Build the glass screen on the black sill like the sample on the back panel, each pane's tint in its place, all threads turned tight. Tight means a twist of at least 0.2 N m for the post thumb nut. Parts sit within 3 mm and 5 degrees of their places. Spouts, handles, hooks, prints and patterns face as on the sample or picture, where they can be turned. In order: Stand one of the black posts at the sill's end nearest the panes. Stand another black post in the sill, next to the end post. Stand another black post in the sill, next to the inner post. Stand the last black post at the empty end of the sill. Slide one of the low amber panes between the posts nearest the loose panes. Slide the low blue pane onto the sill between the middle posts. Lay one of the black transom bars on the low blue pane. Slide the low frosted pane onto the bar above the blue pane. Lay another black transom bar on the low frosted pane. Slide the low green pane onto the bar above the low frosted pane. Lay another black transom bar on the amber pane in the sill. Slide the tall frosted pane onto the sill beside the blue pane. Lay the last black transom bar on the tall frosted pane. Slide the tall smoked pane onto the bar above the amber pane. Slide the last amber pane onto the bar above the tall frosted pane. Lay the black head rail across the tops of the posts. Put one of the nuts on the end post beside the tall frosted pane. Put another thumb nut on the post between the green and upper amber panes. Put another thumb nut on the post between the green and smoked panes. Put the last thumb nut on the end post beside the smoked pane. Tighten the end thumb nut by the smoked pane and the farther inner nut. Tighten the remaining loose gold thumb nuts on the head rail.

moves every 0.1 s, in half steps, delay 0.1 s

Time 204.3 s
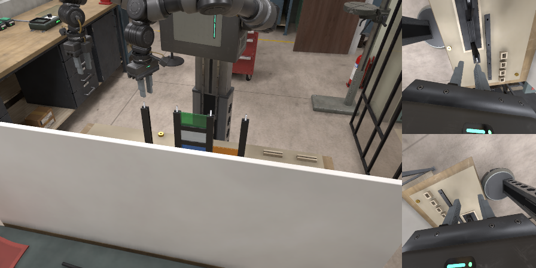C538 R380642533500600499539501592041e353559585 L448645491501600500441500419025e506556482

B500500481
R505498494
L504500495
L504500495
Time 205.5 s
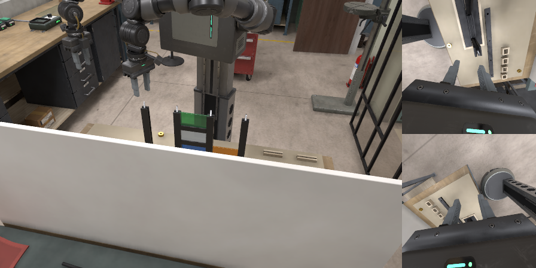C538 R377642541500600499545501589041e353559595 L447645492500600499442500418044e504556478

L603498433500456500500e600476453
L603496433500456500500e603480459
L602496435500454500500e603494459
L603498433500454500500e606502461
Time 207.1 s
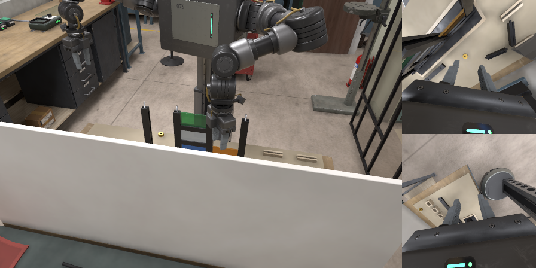C538 R377642541500600499545501589041e353559595 L518668444500600501546500411044e572573455

L582574447498464499500
L580574446498464499500
L580572446499464502500
L582572447499464502500
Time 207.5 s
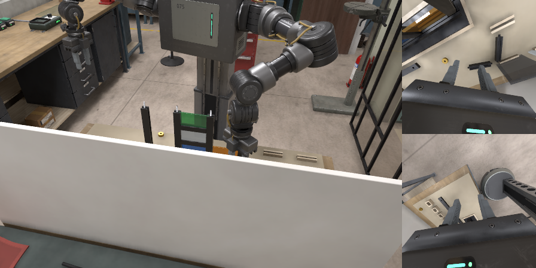C538 R377642541500600499545501589041e353559595 L533682434501600500566500425044e582583455

L582574447500464500500
L575572449500466500500e515544504
L568568454498470499500e508540503
L550556465497478500500e503530502
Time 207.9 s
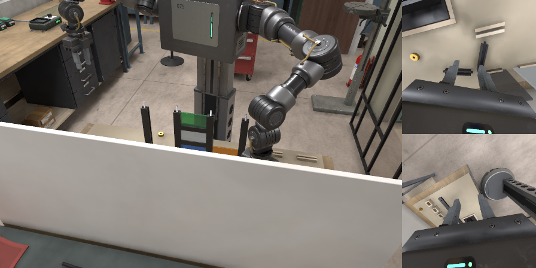C538 R377642541500600499545501589041e353559595 L549696424500600501582500443044e588593457

L534540479498486499500e500524503
L516520489
hold
hold
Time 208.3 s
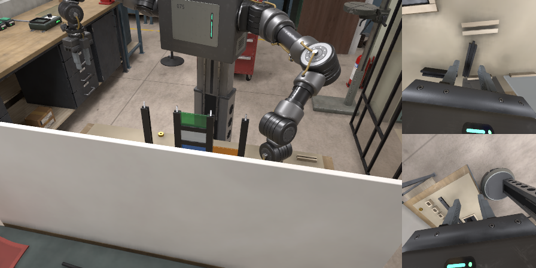C538 R377642541500600500545500589041e353559595 L556705419500600500588500452044e588598457

L499500502
hold
L500508500
L500520500
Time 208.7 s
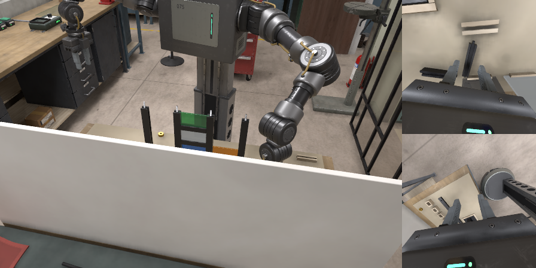C538 R377642541500600499545501589041e353559595 L556705419501600500588500452044e587598457

L500536500
L500546500499500502500
L498546499
L500538500
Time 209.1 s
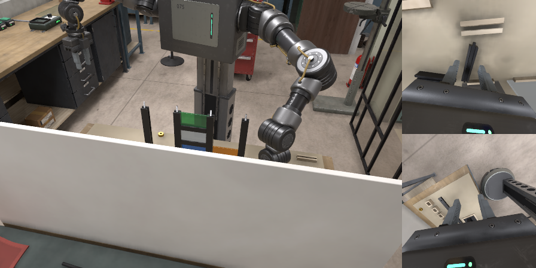C538 R377642541500600499545501589041e353559595 L556712419500600500588500452044e586602457

L499524502500500500460
L502510501500500500460
L499502502500500500460
L500498500500500500465
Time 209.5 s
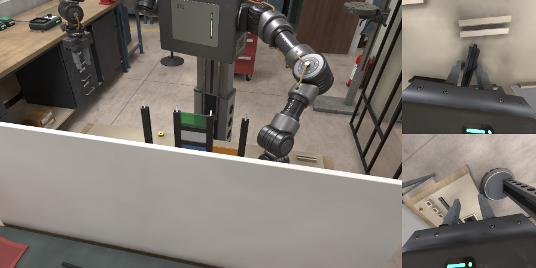C538 R377642541500600499545501589041e353559595 L556716419500600500588500452028e584606457

hold
hold
L500490500
L500474500
L500448500
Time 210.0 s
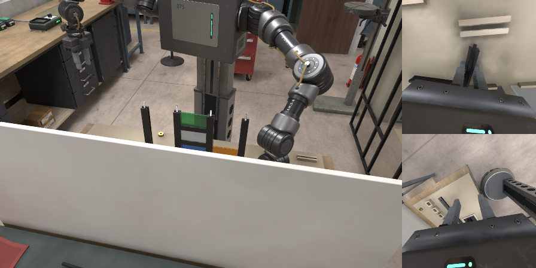C538 R377642541500600500545501589041e353559595 L556715419500600500588500452019e585606457

L502422501
L499400502e528436504
L498390503500502500500e526426505
L493386512500508500500
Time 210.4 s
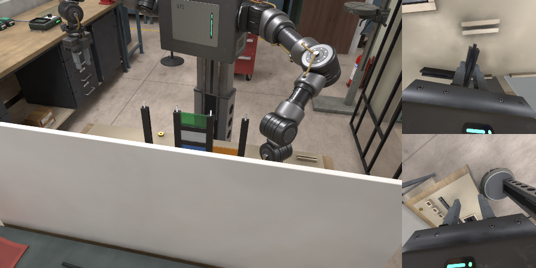C538 R377642541500600500545501589041e353559595 L556702419500600500588500452019e589597457

L488386521501514498500
L480392535503524500500
L472396546503532500500
L464406559500542500500e516442515
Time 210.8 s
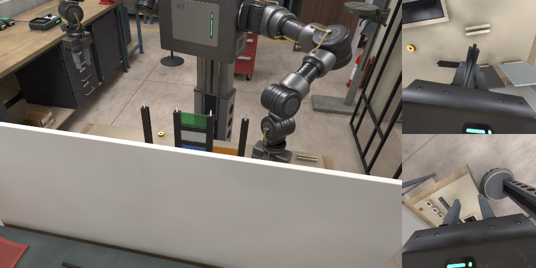C538 R377642541500600500545501589041e353559595 L554681422500600499583500445019e594584460

L460414568500548500500e507444513
L457420575500554500500
L454424578503556500500
L451424579503558500500
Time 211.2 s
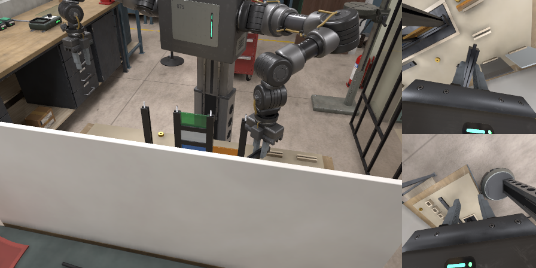C538 R377642541500600500545500589041e353559595 L547664434500600499564499423019e597574462

L451426579503556500500e479432511
L450430580500558500500e473428512
L448434586500560500500e469432511
L447452588503562500500e464452505
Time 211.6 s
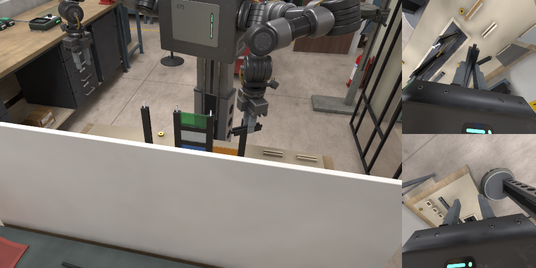C538 R377642541500600500545500589041e353559595 L538650449500600499531499405019e594562465

L447472588503564500500
L453490577503556500500
L463498560502544501500
L477500536502526501500
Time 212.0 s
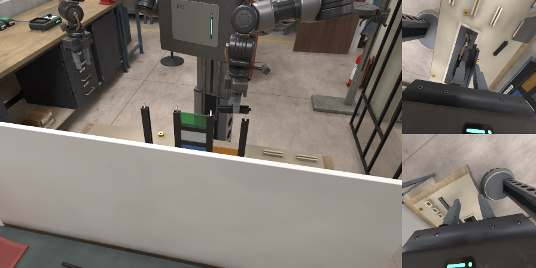C538 R377642541500600499545501589041e353559595 L529643465500600499492499400019e587555465

L489500517
hold
hold
hold
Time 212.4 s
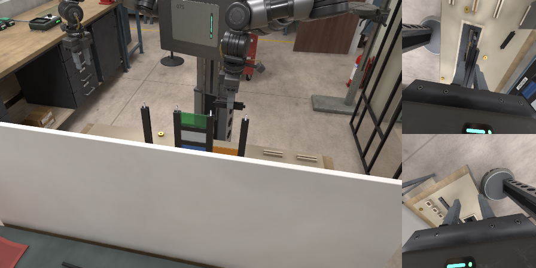C538 R377642541500600499545501590041e353559595 L526643470500600500480500402019e584554464

L500506500500500503500
L500514500501500506500
L500518500502500507500
L500520500501500508500
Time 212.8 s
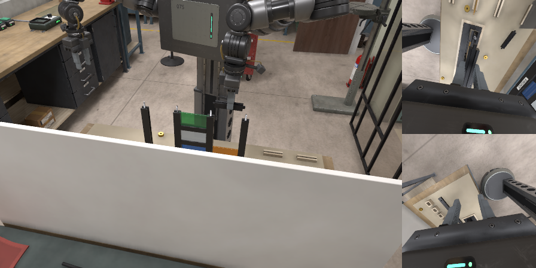C538 R377642541500600499545501589041e353559595 L526644470498600500480500402019e585555464

L500526500501502511500
L499532502503502512500
L500532500501500511500
L500530500501500508500
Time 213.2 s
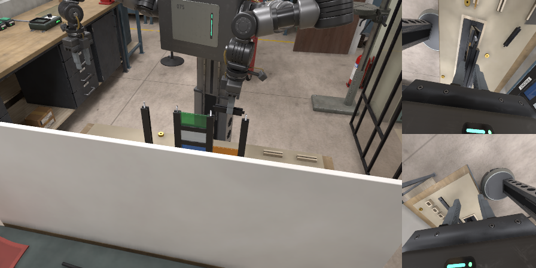C538 R377642541500600499545501589041e353559595 L526649470492600502480500402019e589561463

L502524501
L500520500
L500512500
L503508500
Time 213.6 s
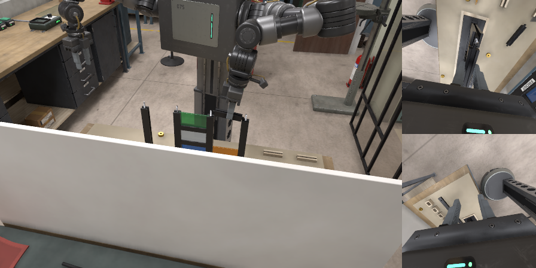C538 R377642541500600499545501589041e353559595 L526654469488599502480500402019e591565462

L503506500
L503508500500500497500
L500510500499500492500e471490492
L499510502498500486500
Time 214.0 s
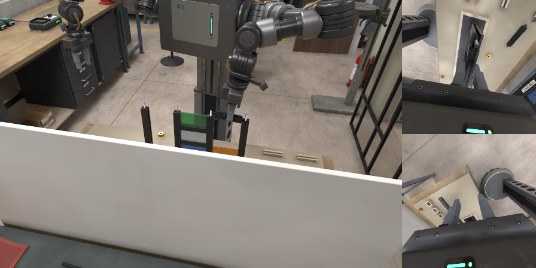C538 R377642541500600499545501589041e353559595 L526656469488599502480500402019e591566462

L497512500495500484500
L496510502497500485500
L497508500497500490500
hold
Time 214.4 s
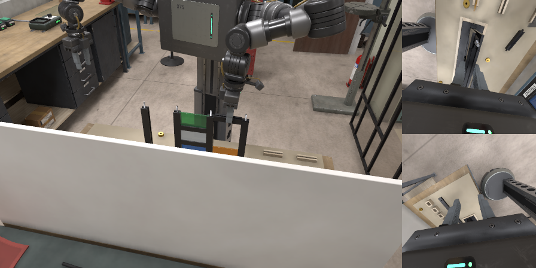C538 R377642541500600499545501589041e353559595 L526658469498600500480500402019e582564460

hold
hold
hold
L499516502
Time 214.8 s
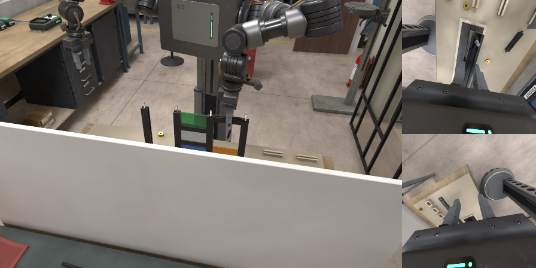C538 R377642541500600499545501590041e353559595 L526659469500600500480500402019e580564459

L499538502
L500566500
L501582498
L503586500496500499500e479558481
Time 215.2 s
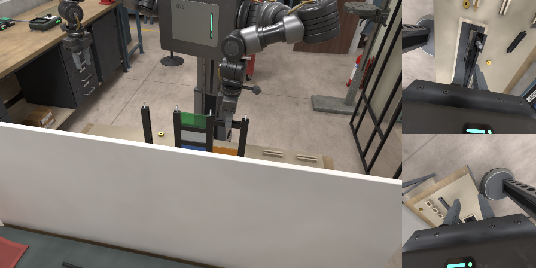C538 R377642541500600499545501589041e353559595 L525665470500600500480500402019e579569457

L500578500492500501500e479552484
L500570500489500501500e481552488
L499566502490500503500e487552490
L502556501493500502500e492544494
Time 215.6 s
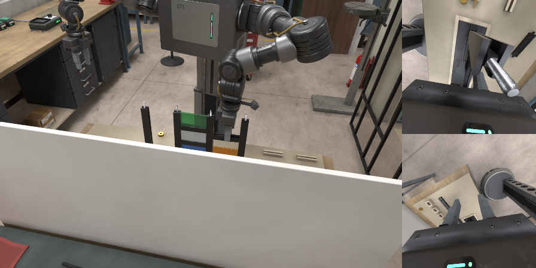C538 R377642541500600499545501589041e353559595 L526680469499600496480496402019e575580454

L500542500
L500532500
L500522500
L500512500
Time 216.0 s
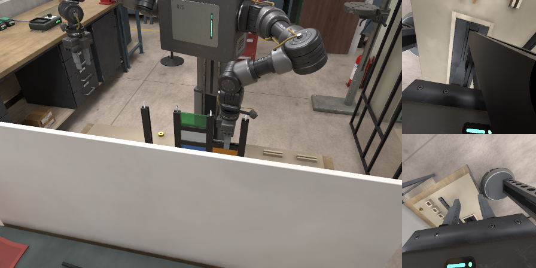C538 R377642541500600499545501589041e353559595 L526690469498600493480493402019e573587453

L500504500
hold
hold
L500504500500500500519
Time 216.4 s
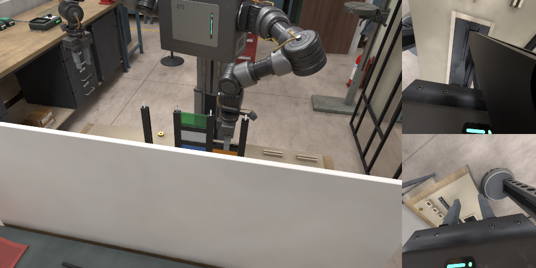C538 R377642541500600499545501590041e353559595 L526691469498600493480493402019e573588453

hold
hold
hold
L502496501
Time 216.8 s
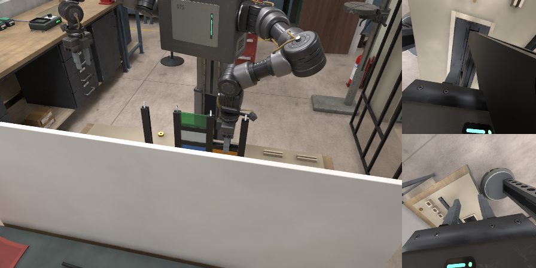C538 R377642541500600500545501589041e353559595 L526691469498600493480493402038e573589453

L502480501
L500460500
L500428500507500498500
L500404500512500497500
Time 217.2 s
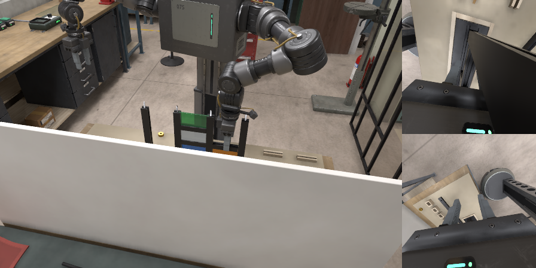C538 R377642541500600499545501589041e353559595 L526688469498600493480493402038e574586453

L501386498512500497500e529412518
L505380496508500499497e530406526
L513378487
L521382476
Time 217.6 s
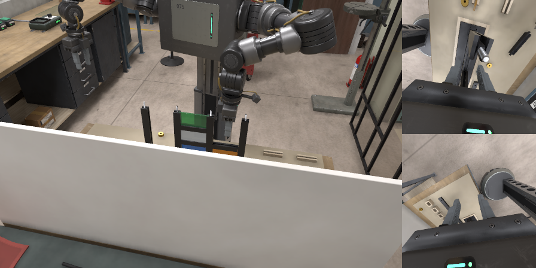C538 R377642541500600499545501589041e353559595 L526668469500600500480499402038e579571457

L538394458
L551416444
L566454425
L576492415e561512522
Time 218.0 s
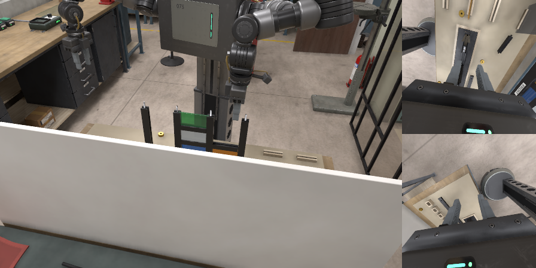C538 R377642541500600499545501589041e353559595 L532648462500600500480500402035e590559464

L580522410e552524515
L579534409
L579542409
L579544412
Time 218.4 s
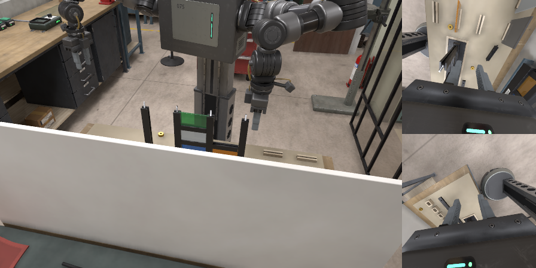C538 R377642541500600499545501589041e353559595 L546649446499600501480501402035e601563468

L580548413
L579548412
L579550412e496524492
L577548411e485522486
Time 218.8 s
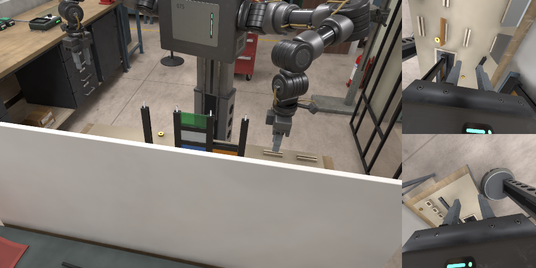C538 R377642541500600499545501589041e353559595 L561657430499600501480501402035e605570468

L577548411e482536481
L577546411e476548476
L579550412e464552472
L578548413e447554467
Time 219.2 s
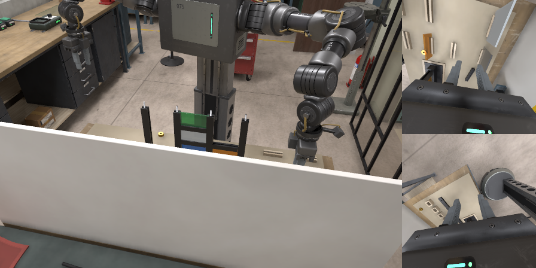C538 R377642541500600499545501589041e353559595 L576666413499600501480501402035e602576464

L570544420e430558463
L563542430e413572462
L550534443e403576465
L538528454e408574474
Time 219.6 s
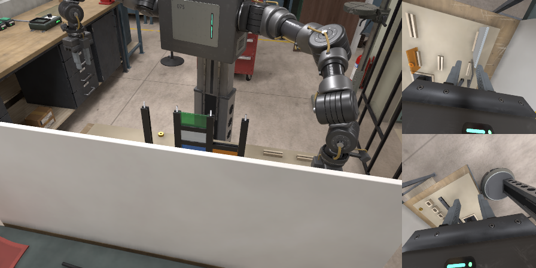C538 R377642541500600499545501589041e353559595 L590674398499600501480501402035e589587457

L522514469e437554486
L509506485e469530494
hold
hold
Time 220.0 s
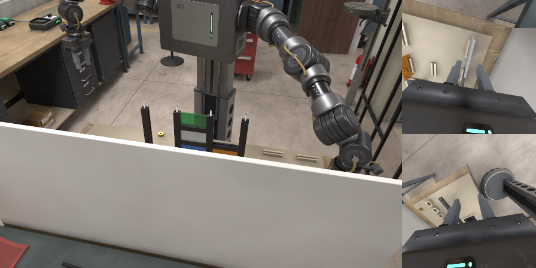C538 R377642541500600500545501590041e353559595 L595677392500600501480501402035e577598454

hold
L500514500
L497530500
L499546502
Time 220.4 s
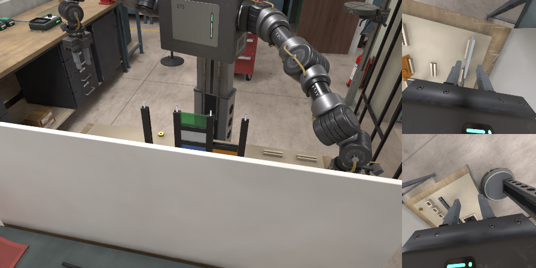C538 R377642541500600499545501589041e353559595 L595678392500600500480500402035e576598454

L499550502
L502544501
L500532500
L500518500
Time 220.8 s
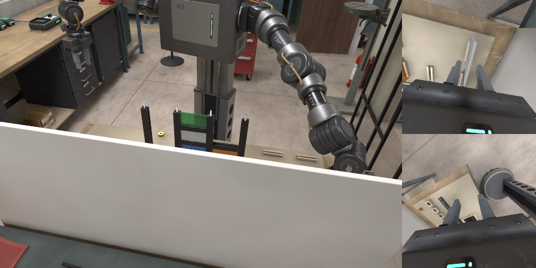C538 R377642541500600499545501589041e353559595 L595687392500600501480500402035e576604454

hold
hold
L500498500498498499465
hold
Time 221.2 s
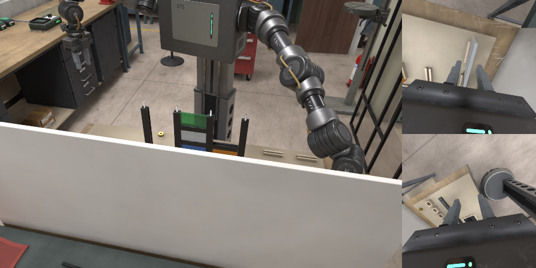C538 R377642541500600499545501589041e353559595 L595689392500600500480500402035e575606455

L500498500500500500500
L500500500
hold
hold
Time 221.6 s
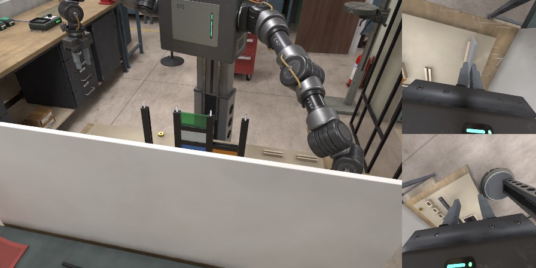C538 R377642541500600499545501589041e353559595 L595689392500600500480500402006e575606455

hold
L500494500
L500486500
L500474500
L502462501
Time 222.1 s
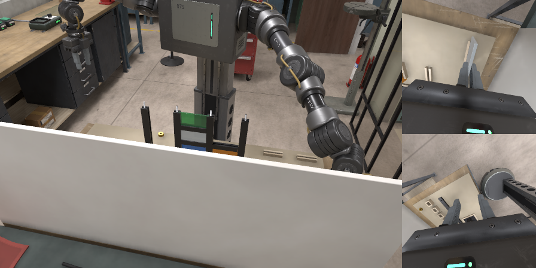C538 R377642541500600500545501589041e353559595 L595688392500600500480500402005e575605454

L500448500
L499434502
L499412502
L498390503
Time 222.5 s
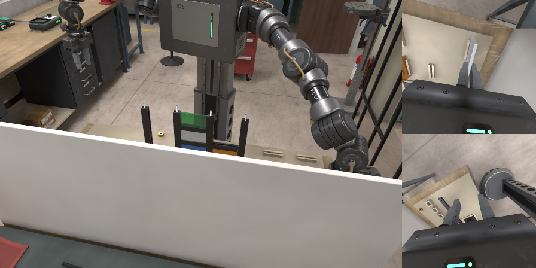C538 R377642541500600500545501589041e353559595 L595680392500600500480500402005e577599454

L487380510
L474380520
L452392536e553398526
L431408550e574404538
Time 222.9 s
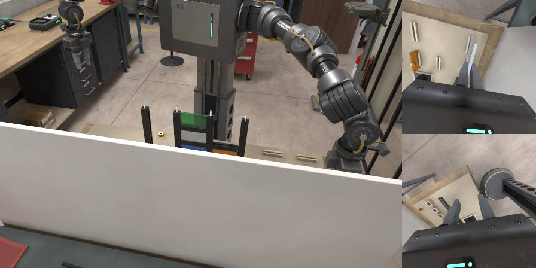C538 R377642541500600500545500589041e353559595 L593659393500600500480500402005e579583455

L412430561e575418543
L402448568e555436537
L396462571e533452529
L392468573e516454522
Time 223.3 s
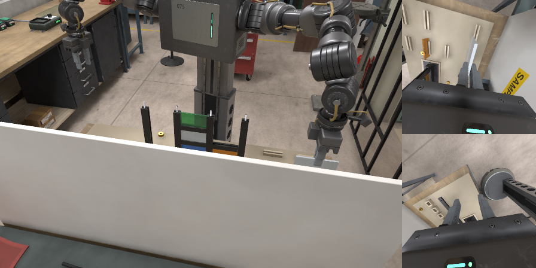C538 R377642541500600500545501589041e353559595 L578644403501600500480500402005e592567462

L393472572e501460516
L392470573e490464510
L394470574e478460508
L395470573e469456507
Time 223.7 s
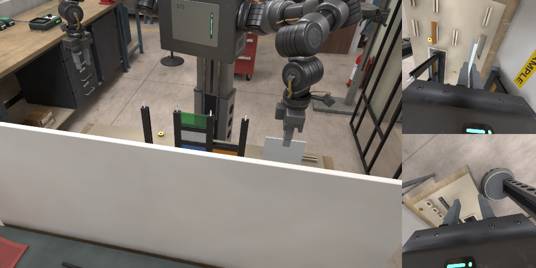C538 R377642541500600500545500589041e353559595 L558639417501600499480500402005e594559465

L395472573e460460502
L394472574e456468498
L392472573e446462501
L392470573e437454506
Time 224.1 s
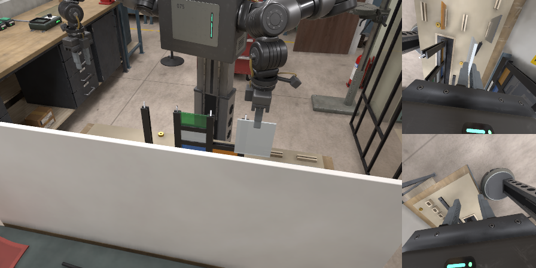C538 R377642541500600500545501589041e353559595 L539633430501600499480500402005e587552466

L392470573e431456507
L395470573e429464506
L395470573e426470503
L395470573e422472505
